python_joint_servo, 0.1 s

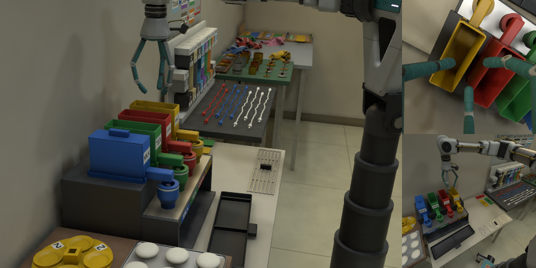R joints 91 39 -86 94 90 -94 -10, 628 -187 366, 0 0 -100, 42 91 0, 48, tips 0 -30 200, 26 16 200, -27 15 200. Torso joints 461. Base. Camera 765 1079 742, -20 -91 -37, -98 20 3
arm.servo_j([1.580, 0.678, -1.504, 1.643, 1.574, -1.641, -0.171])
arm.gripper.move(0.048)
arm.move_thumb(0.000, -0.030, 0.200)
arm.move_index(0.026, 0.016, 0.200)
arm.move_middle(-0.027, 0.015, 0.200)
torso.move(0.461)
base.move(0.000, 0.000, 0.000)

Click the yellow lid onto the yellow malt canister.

arm.servo_j([1.535, 0.838, -1.508, 1.767, 1.546, -1.610, -0.215])
arm.gripper.move(0.031)
arm.move_thumb(0.000, -0.019, 0.197)
arm.move_index(0.013, 0.008, 0.196)
arm.move_middle(-0.014, 0.009, 0.196)
